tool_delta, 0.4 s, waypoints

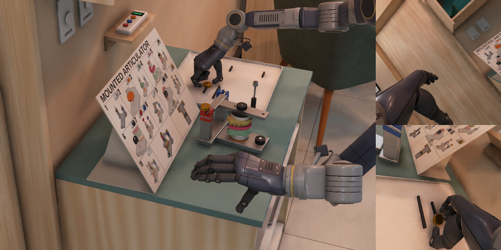R 96 1050 1800, 0 100 0, -89 0 -47, 24, tips 16 20 107, 16 74 108, 7 43 74, -10 40 66, -21 39 59. L 87 775 938, -65 74 17, 72 67 -19, 96, tips 15 12 123, 21 -106 124, 4 -106 125, -13 -107 122, -28 -104 102. Base. Camera 1054, 2 56 83, 100 -3 0

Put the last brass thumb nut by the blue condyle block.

R500500500500500500492t501505500i501493500m500500500r500500500l500501499 L500500500500500500500 B500500500
